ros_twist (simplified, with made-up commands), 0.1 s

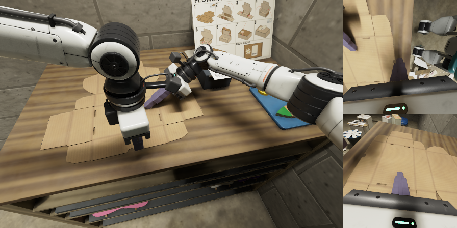R 551 61 839, -15 75 -64, 98 21 2, 0. L 353 73 894, -1 5 -100, -96 -29 -1, 0. Base. Head -3 50. Camera 144 -4 1263, 64 -3 -76, -5 -100 0

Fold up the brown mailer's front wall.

right_twist: {linear: {x: 0.000, y: 0.003, z: -0.010}, angular: {x: 0.00, y: 0.00, z: 0.00}}
right_gripper: {position: 0.000}
left_twist: {linear: {x: 0.007, y: 0.003, z: -0.130}, angular: {x: 0.00, y: 0.00, z: 0.00}}
left_gripper: {position: 0.000}
cmd_vel: {linear: {x: 0.000, y: 0.000}, angular: {z: 0.00}}
head: {pan: 0.00, tilt: 0.00}
